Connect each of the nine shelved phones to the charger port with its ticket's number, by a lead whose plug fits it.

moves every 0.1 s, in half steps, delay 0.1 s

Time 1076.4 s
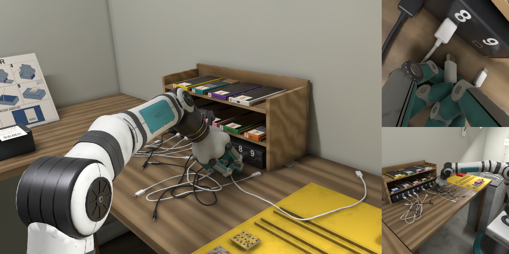C520 R519612473553581525538504407010t500488641i479507590m508510648r514503614l506494617e454561361

Rm500502500
hold
Rt500498500
hold
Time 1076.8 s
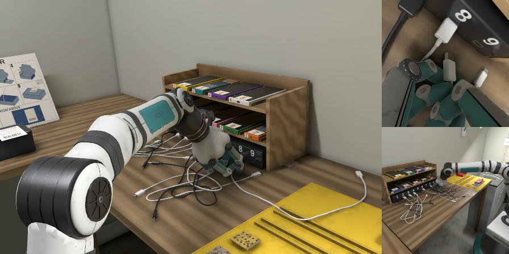C520 R519612473553581525538505408012t500487641i479507590m509511647r514503614l506494617e454560360

Rm500501500
Rt500498500m501501500
hold
hold
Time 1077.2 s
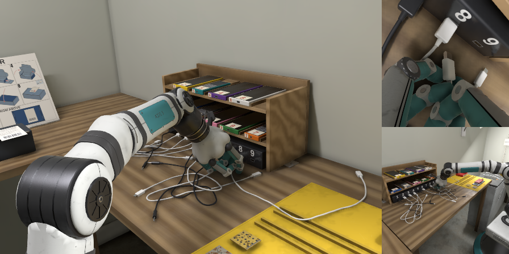C520 R519612473553581525538505408013t500486640i479507590m509512647r514503614l506494617e454560360

Rt500498500m501501500
hold
Rm500501500
Rt500498500m500501500
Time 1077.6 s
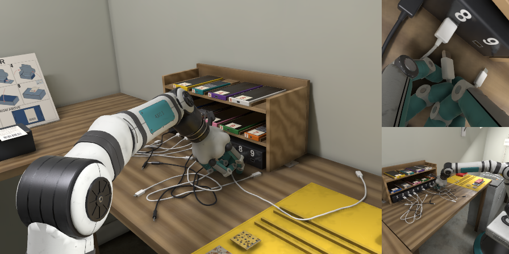C520 R519612473553581525538505407015t500484640i479507590m510513647r514503614l506494617e454560360

hold
Rm501501500
Rt500498500
hold
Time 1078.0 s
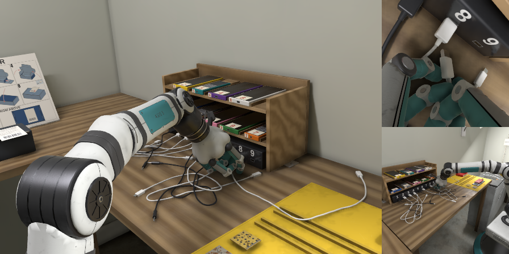C520 R519612473553581525538505407017t500483640i479507590m510513647r514503614l506494617e454560360

Rt500498500m501501500
Rt500498500
hold
Rt500498500m500501500
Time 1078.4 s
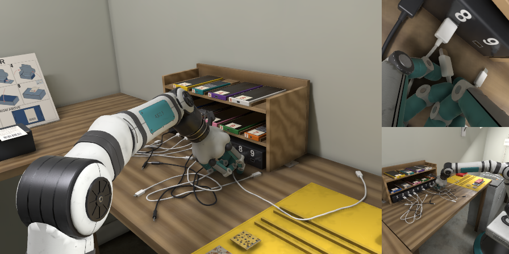C520 R519612473553581525538505407019t500480640i479507590m511514647r514503614l506494617e454560360

Rt500498500
Rm501501500
Rt500498500
Rm501501500
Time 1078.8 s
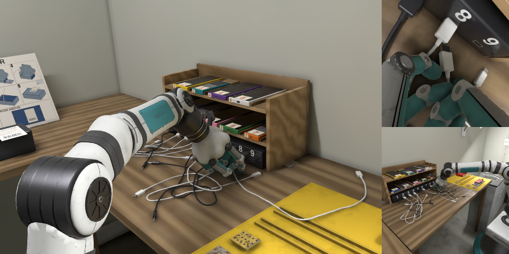C520 R519612473553581525538505408021t500479640i479507590m511515647r514503614l506494617e454560360

R500498500t500486499i502500503m505508499r497485486l508510485
R503498504t500487499
R506498506t500490499l508510485
R507500508t500497499r497486486l508509485
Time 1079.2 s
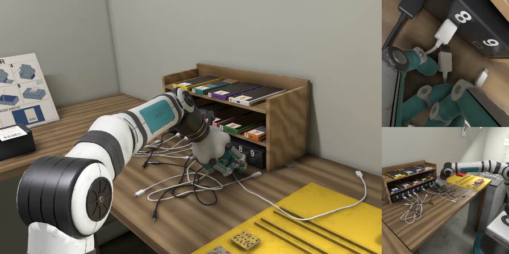C520 R520612474553581525538504408032t500468638i479506589m515521646r514501613l506496617e455561362

R509500505
R511498497
R511496488t500499500
R511498485r497486485
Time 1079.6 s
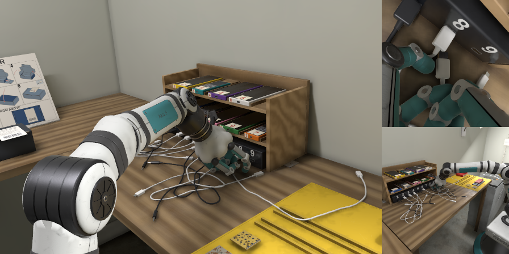C520 R521612475553581526538505408035t500467637i479506589m516523646r514501613l506496617e455561362

R508498486
R503498486
R495496488
R486496488
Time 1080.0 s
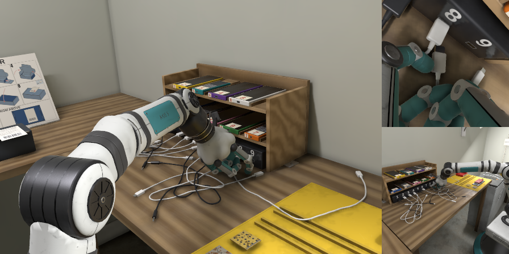C520 R522612472553581526538505408035t500466637i479506589m517523646r514501613l506496617e455560360

R478498486
R475498484
R475496484
R476498482
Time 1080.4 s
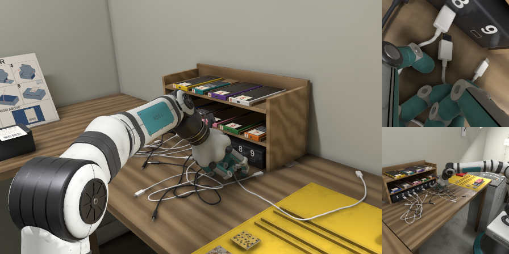C520 R518612469553581526538505408035t500466637i479506589m516523646r514501613l506496617e453559356

R481494485t500500501
R488490489
R494476494t500499501
R496458495t500499501
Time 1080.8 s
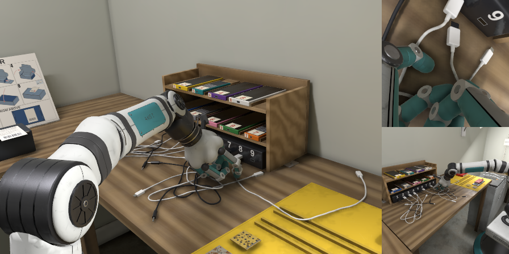C520 R514611467553581525538505407035t500466638i479506589m516523646r514501613l506496617e451558353

R497452496
R497460496
R499474497t500499501
R499486497
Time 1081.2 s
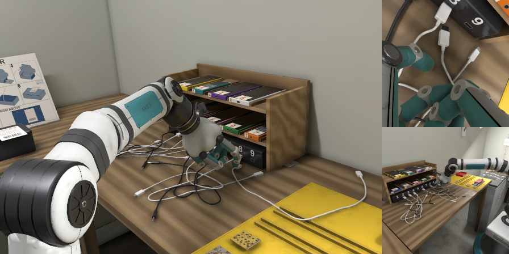C520 R514602467553581526538505408036t500465639i479506589m516523646r514501613l506496617e451558353

Rt500499501
Rt500499501
Rt500499501
Rt500499501
Rt500499501
Rt500499501e500492500
Rt500498501e500486500
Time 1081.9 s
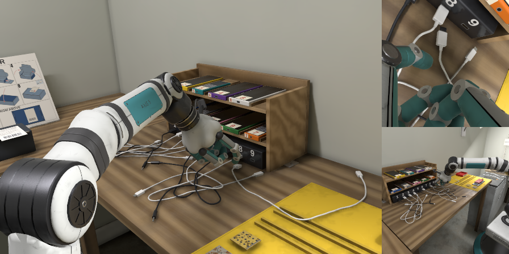C520 R514601467553581525538505407037t500463641i479506589m516523646r514501613l506496617e451558353

R499500497t500498501e500482500
Rt500498502e500480500
Rt500498502e500474500
Rt500498502e500472500
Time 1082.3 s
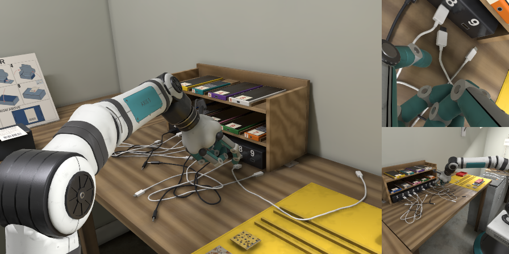C520 R514602467553581525538505407039t500461643i479506589m516523646r514501613l506496617e451552353

Rt500497502e500468500
Re501466503
Rt500498501e501464503
Re501462503
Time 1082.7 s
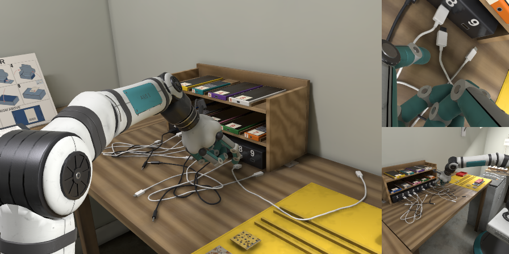C520 R514602466553581525538504407041t500457646i479506589m516523646r514501613l506496617e451545353

Re501460503
Re502460505
Re502460505
Re502460505
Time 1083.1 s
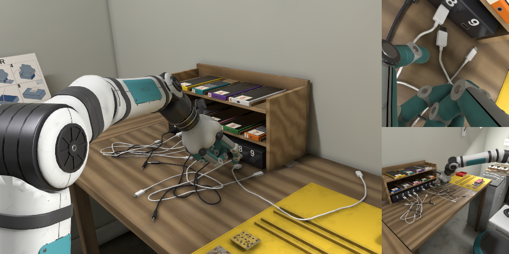C520 R514602466553581525538504407041t500457646i479506589m516523646r514501613l506496617e451538354

Re502462508
Re502462508
Re502462508
Re504462509
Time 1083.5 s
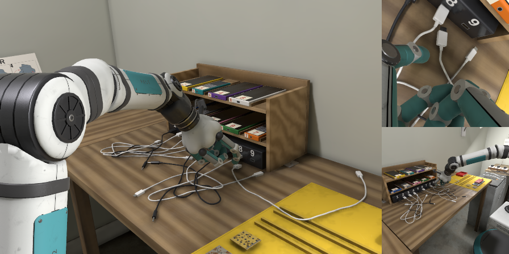C520 R514602467553581525538505407041t500457646i479506589m516523646r514501613l506496617e452527355

Re503462511
Re503462511
Re503464511
Re503466511
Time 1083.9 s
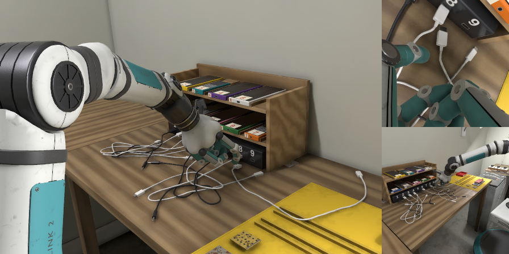C520 R514602467553581525538504407041t500457646i479506589m516523646r514501613l506496617e452521357

Re503468511
R501496498e504474509
R499496497e502480508
Re502484505
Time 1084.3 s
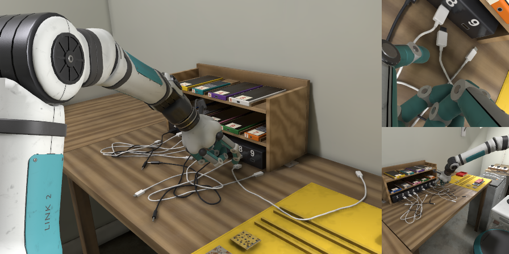C520 R514602466553581525538504407041t500457646i479506589m516523646r514501613l506496617e453513360

Re502486505
hold
Re501494503
hold
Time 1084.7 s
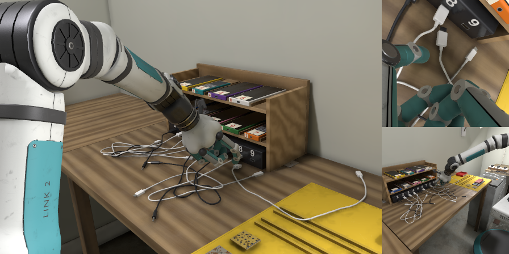C520 R514602467553581526538505408041t500457646i479506589m516523646r514501613l506496617e453511360

hold
hold
hold
R503480499500496504500
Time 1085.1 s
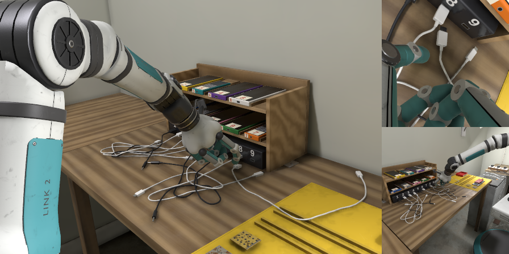C520 R514602467553581525538505408041t500457646i479506589m516523646r514501613l506496617e453511361

R508464502500490509500
R512446507498486512500
R514436508494482515500
R516432509495478518500
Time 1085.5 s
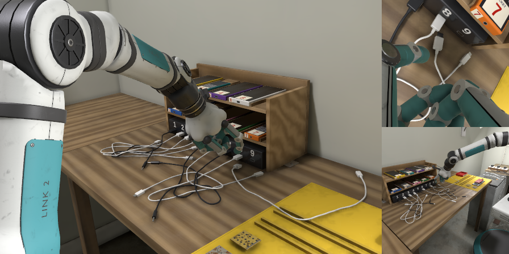C520 R515593468544585528545506411041t500457646i479506589m516523646r514501613l506496617e454510359

R516432509494478519500
R515432511492478518500
R515432511491478516500
R516432509491478516500
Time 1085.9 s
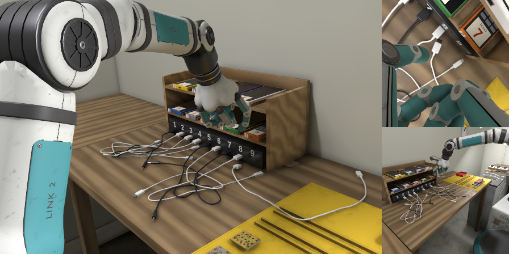C520 R519577471525592529560508420041t500457646i479506589m516523646r514501613l506496617e459512361

R516436509491480516500
R512448507491484511500
R507462504493488508500
R502478501497492505500
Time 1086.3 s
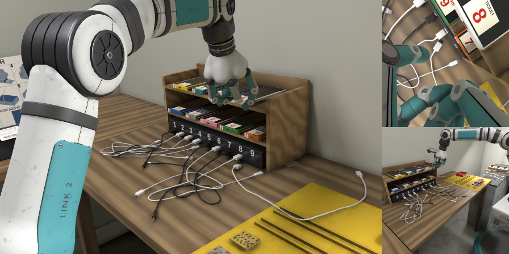C520 R521567473514596525568509427041t500457646i479506589m516523646r514501613l506496617e464515366

R501492498
hold
hold
Rt500505496i512497530m508511498r491495499l493504511
Rt500511489i563480563m506508494r472519519l434485535
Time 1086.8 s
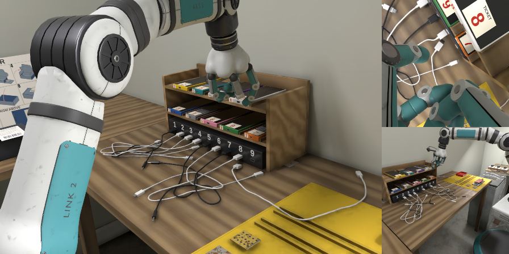C520 R521565473512596525570510429041t500457646i479506589m516523646r514501613l506496617e465517368

Rt500511488i626460544m503504491r471522519l381467510
Rt500508491i629461517m498497488
Rt500505496i588474480m495493492
Rt500503497i534490480m500499500r498502500l480494485
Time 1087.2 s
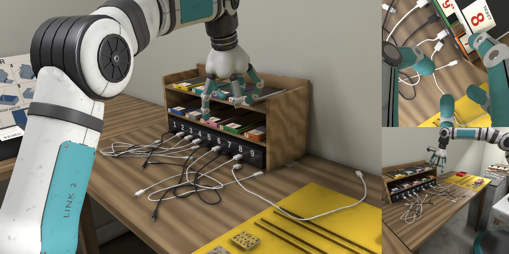C520 R521565473512596525570510429043t500469634i578474650m520528637r488519632l408470644e465517368

Rt500509493i507498495m497495500r504494495l498500499
Rt500495501i503499497m500499499r499501500l498499498
Rt500496502m499499497r497502501
Rt500496503m499499498
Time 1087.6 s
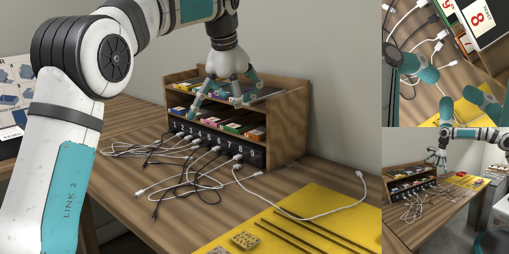C520 R521565473512596525570510429035t500476630i611464631m517523635r488519630l389464631e465517368

hold
hold
Rt500501500
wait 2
Ri495502504r503496504l504502503
Ri481506513l517506513
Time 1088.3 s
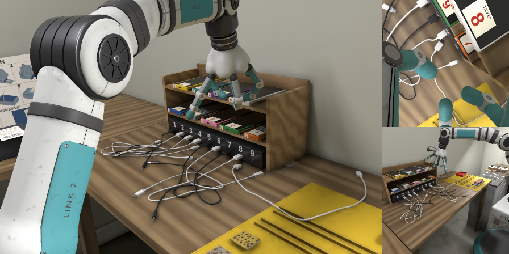C520 R521565473512596525570510429040t500472633i612464630m516523633r484522633l388463629e465517368

Ri479507514r502497504l519506514
Ri478507513r499501505l521507513
Ri477507510r497503505l522507511
Ri477507508r497504505l523507509
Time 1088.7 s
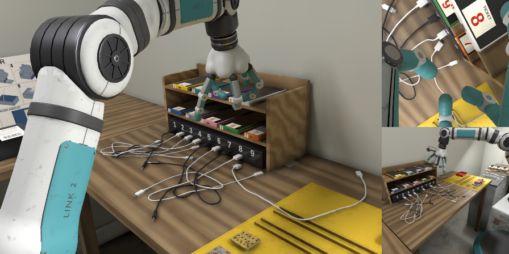C520 R521565473512596525570510429038t500472633i590471644m516523633r485521639l408470644e465517368

Ri476508506r497505505l524508507
Ri476508504r497505505l524508505
Ri476508502r497504504l524508503
Ri476508500l522507501
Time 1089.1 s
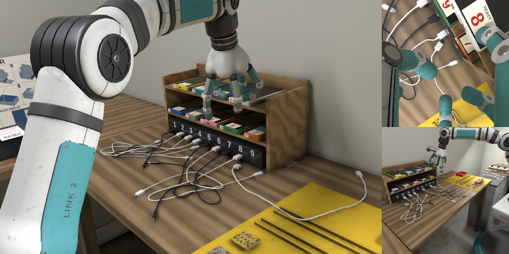C520 R521565473512596525570510429043t500472633i561480652m516523633r481526645l436479653e465517368

Ri477508498r499501501l517505499
Ri477508496l512504498
Ri478507494l509503497
Ri478507492l507503497
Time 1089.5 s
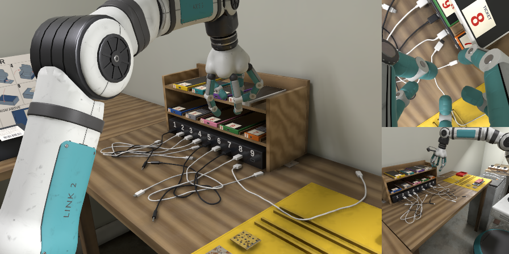C520 R521565473512596525570510429044t500472633i533490650m516523633r480528647l457486652e465517368

Ri479507490l507502497
Ri480506489l507502496
Ri481506487
Ri483505486
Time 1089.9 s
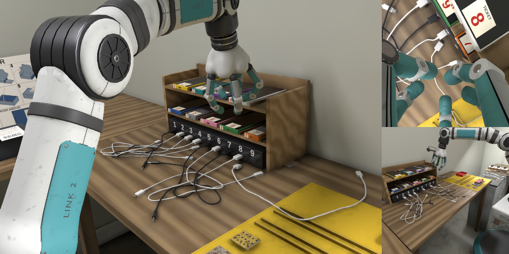C520 R521565473512596525570510429044t500472633i508498638m516523633r480528647l466489648e465517368

Ri484505485
Ri486505483
Ri487504483
Ri489504482
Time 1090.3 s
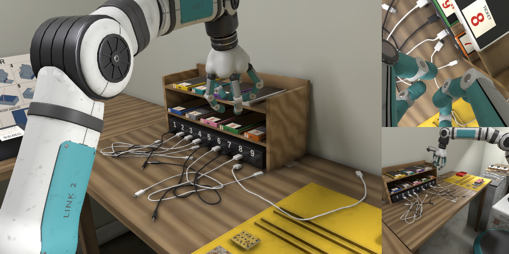C520 R521565473512596525570510429044t500472633i487504617m516523633r480528647l468489646e465517368

Ri492503484
Ri496501487
Ri498500490
Ri500500491
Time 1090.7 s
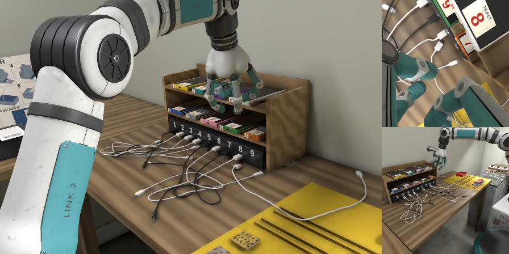C520 R521565473512596525570510429044t500472633i480507601m516523633r480528647l468489646e465517368

Ri500500493
hold
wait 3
Rr506491500l511504500
Rr506492502l510503501
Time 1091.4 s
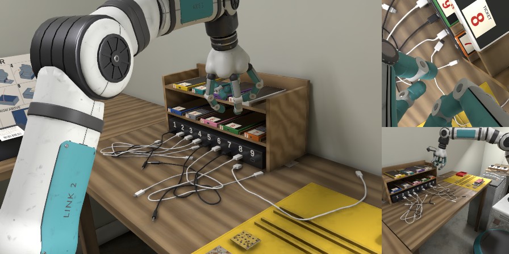C520 R521565473512596525570510429044t500472633i480507593m516523633r480528647l468489646e465517368

Rr513483491l520507490
Rr513483490l520507489
Rr512483489l519506488
Rr511485487l517505486
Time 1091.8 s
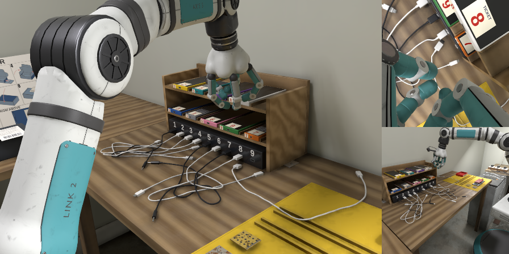C520 R521565473512596525570510429031t500472633i480507593m516523633r491512641l486496640e465517368

Rr510485486l516506485
Rr508485485l515507485
Rr505484484l513509484
Rr504484484l512511484
